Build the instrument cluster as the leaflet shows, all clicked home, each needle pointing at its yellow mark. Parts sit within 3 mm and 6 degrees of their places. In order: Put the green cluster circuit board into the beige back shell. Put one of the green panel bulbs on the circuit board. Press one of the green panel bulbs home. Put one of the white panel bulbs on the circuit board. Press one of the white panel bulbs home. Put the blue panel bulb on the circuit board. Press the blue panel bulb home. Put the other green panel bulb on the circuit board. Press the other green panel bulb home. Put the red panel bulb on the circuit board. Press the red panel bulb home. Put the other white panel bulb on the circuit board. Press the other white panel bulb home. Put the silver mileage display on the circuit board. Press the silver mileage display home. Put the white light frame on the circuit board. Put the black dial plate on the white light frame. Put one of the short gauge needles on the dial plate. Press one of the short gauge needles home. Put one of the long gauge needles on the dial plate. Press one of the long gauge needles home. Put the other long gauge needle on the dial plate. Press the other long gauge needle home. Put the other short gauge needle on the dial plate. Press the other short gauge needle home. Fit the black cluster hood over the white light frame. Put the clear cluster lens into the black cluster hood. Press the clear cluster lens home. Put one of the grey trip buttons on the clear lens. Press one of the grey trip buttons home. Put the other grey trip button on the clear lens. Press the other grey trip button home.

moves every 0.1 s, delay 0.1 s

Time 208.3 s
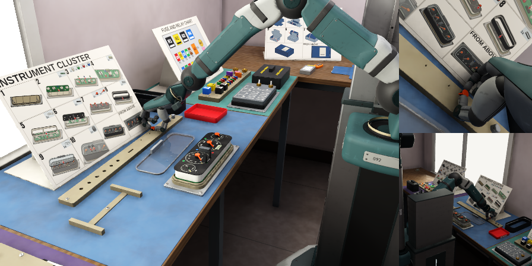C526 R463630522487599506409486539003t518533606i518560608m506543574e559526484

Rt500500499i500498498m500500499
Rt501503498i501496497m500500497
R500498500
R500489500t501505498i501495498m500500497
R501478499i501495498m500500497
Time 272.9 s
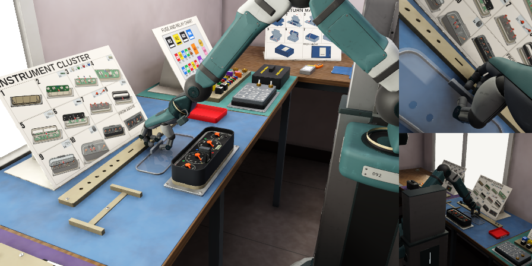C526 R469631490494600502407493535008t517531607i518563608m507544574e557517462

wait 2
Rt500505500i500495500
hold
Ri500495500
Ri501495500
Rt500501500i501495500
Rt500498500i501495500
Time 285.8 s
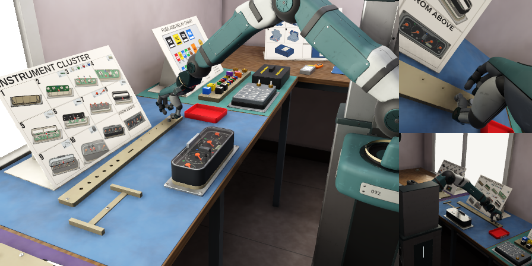C526 R475628539495600505426493567010t517529606i518565608m506543574e555527471

R500510500
R500506500
hold
hold
hold
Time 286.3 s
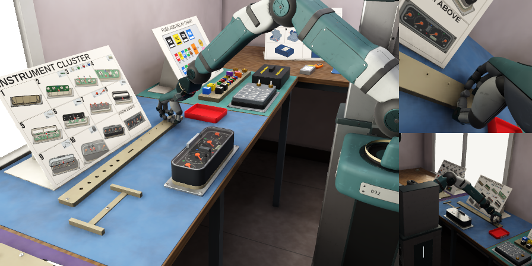C526 R475630539495600505426493567010t517529606i518565608m506543574e554528471

Rt500505500i500495500
hold
Ri500495500
Ri501495500
Ri501495500
Rt500498500i500499500
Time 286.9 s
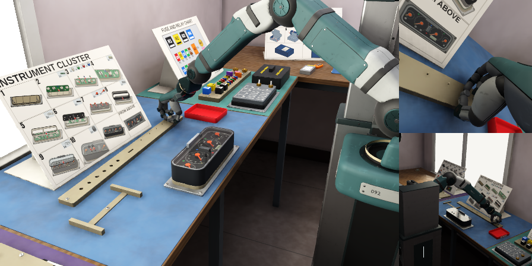C526 R475630539495600505426493567003t517533607i519558608m506543574e554528471

Rt501500499i500499499m500500499
Rt501503497i500497497m500500497
Rt501505497i501496497
Rm500500497
R500494500t500504499i501495498m500500497
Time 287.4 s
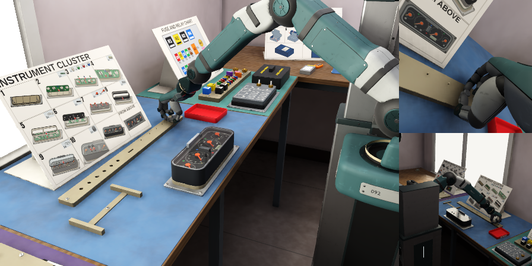C526 R475630539495600505426493567002t518534605i519558607m506543571e554528471

R500485500m500500497
R501473497m500500497
R503462493t501505498i501494498m500500497
R507461482500498500500
R511468468500497500500m500500497
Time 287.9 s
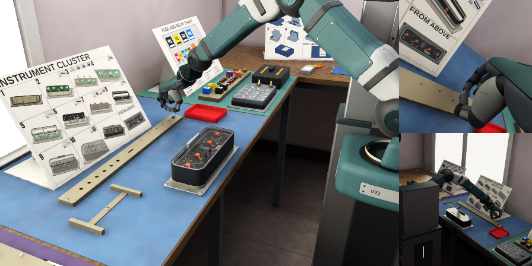C526 R476616535494600505426493567001t518534606i519557608m506544567e559519466

R514479457500496500500
R516490452499495499500
R517497449499495499500t500505498m500501498
R516499448499494500500
R516500448500494500500
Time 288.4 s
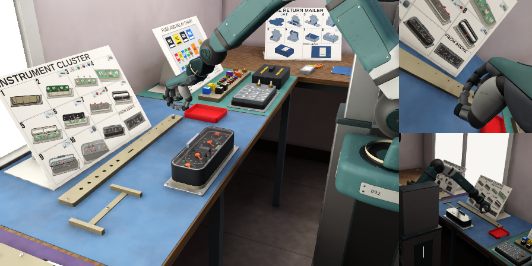C526 R485610511494600505420492560002t518534606i519557608m506544563e569505452

R516501448499494499500
R516501447499493499500
R517500447499493499500
R517500447500492500500
R516500448500492500500
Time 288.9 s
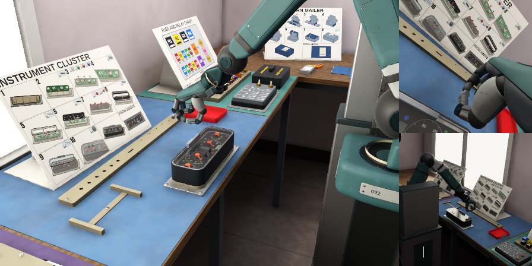C526 R494610484494600504413492550002t518534606i519557608m506545563e578497440

R516501447499491499500
R515501447499491499500
R514502450499491500500
R513504456499492500500
R509507466499493500500
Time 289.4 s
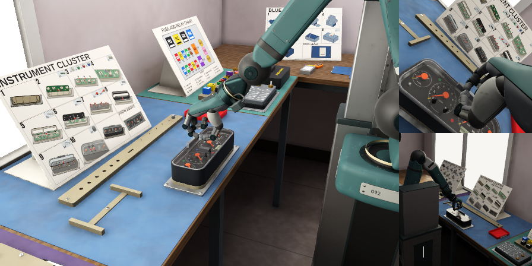C526 R503611459493600503407493535002t518534606i519557608m506545563e588493431

R505510478499495500500
R502509488t501504498i501495497
R501505494t501502499i500497498
Rm500500501
R499500499m500500502
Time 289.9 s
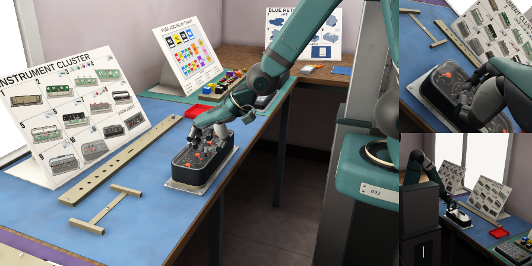C526 R505614453493600502405493532002t518534606i518557608m506545563e587493430

Rm500500503
hold
hold
R500503500
R500506501
R500506501
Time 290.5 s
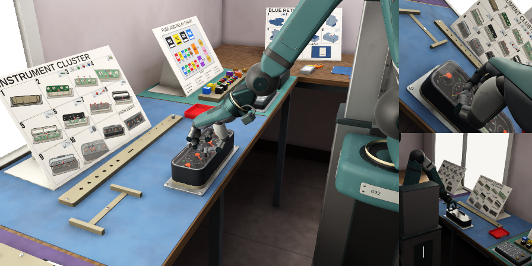C526 R504615453493600502405493532002t518534606i518557608m506545566e586494430

R500505500
hold
Rt500502499
hold
Rt500503499i501495498m500500499
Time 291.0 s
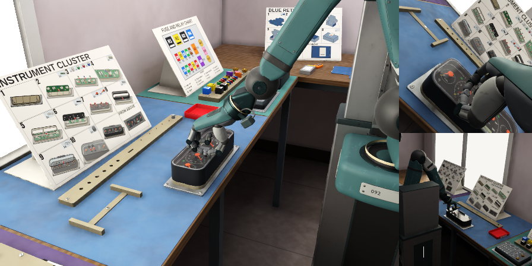C526 R504617453493600502405493532002t518534606i518558608m506545566e584494431

Rt500502499i501496498
Rt500501500i500499500
Rt500499500i500501500m500500501
Rt500496501i499503500m500500501
Rt500494501i499505499
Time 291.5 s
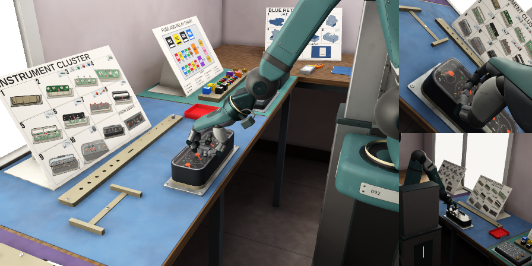C526 R504617453493600502405493532003t518533606i518559608m506544565e584494431

hold
Rt500499499i500504500m500500501
Rt500501499m500499504
R500499500m500500505
R500492500m500500506
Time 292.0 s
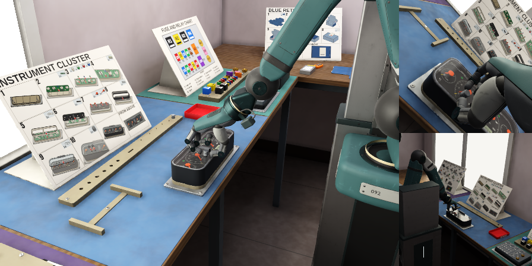C526 R504617453493600502405493532010t518529606i518564608m506544568e585494431

R498485501m500500504
R492486503501500503500m500499503
R486493505502500506500
R489503503502500505500m500500501
R496510501
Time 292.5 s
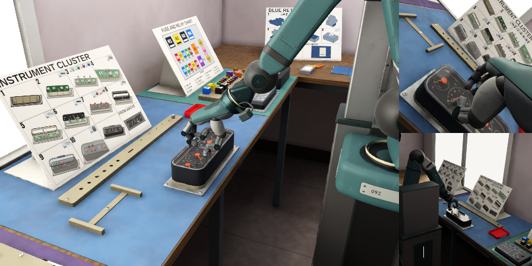C526 R500612455488599504406487531009t518530606i518565608m506543574e586494430

R499512500
R500510500
R500509500t500498502
Rt499497503
hold
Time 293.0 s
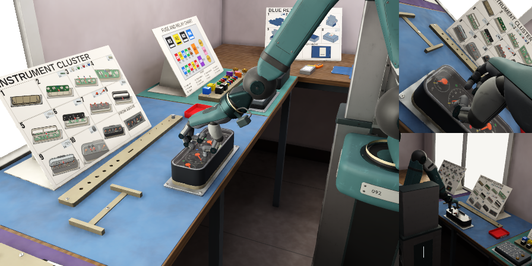C526 R500615455487599504406486531008t518531603i518565608m506544574e583494431

Rt499496505
R499506500t499496506
R499498500
R499488503t499496506
R496481518500504500500t499496504
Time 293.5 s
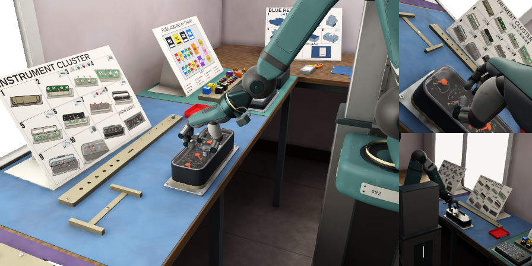C526 R500613455488599504406487531010t517529607i518565608m506544574e585494431

R492478534500507500500t500500499
R489485547500510499500t501502498
R487493554500510499500t501502497
R488498557500510499500
R488500557500510499500
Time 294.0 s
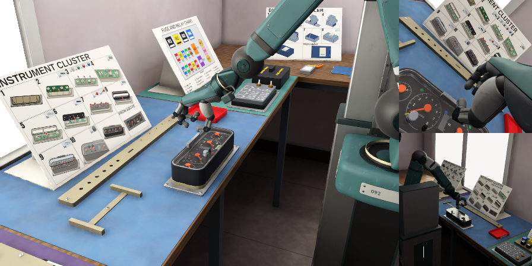C526 R494606475490599505411488545011t518529607i518565608m506544574e582495436

R488500557500510499500
R488500558500509499500
R489500558500508500500
R489500558500508500500
R489500558500507499500
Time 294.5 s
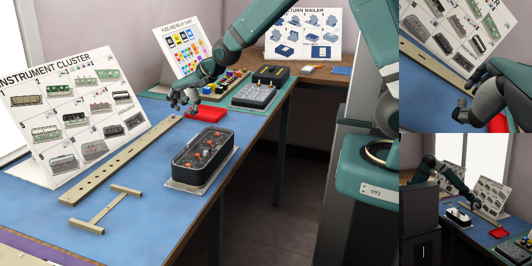C526 R488606504492600505420491559010t518529606i518565608m506544574e572502449

R488500558500506499500
R488501557500506500500
R489504557500506500500
R489513554500505500500
R490523548500504500500
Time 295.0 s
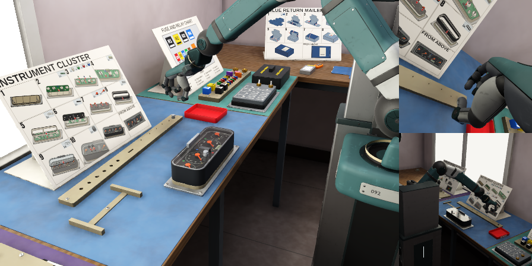C526 R481607534495600505427493568010t518529606i518565608m506544574e563515464

R494533533500503500500
R497538517
R500532506
R500522502
R501511500
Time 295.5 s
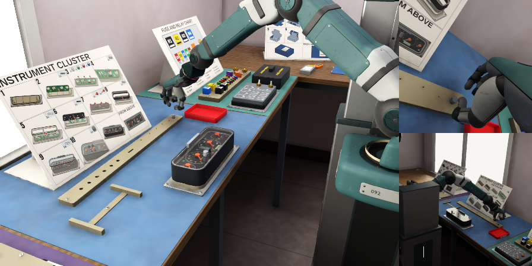C526 R478623545496600505429494570010t518529606i518565608m506544574e557527473

hold
hold
hold
hold
R499506500
R499512500
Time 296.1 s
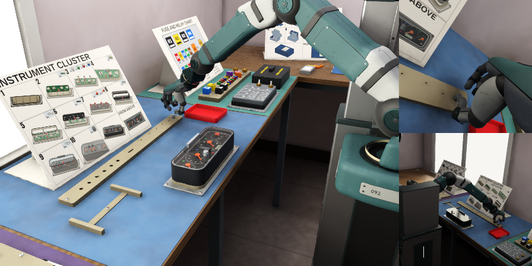C526 R479625545495600505429493570010t518529606i518565608m506544574e557527473

R499514500
R500511500
R500506500
hold
hold
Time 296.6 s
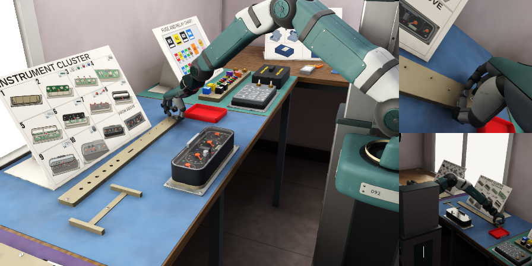C526 R478630545495600505429493570010t518529606i518565608m506544574e555530474

hold
Rt500504500i500495500
hold
Rt500504500i500495500
Rt500503500i501495500
Ri501495500
Rt500498500i500499500
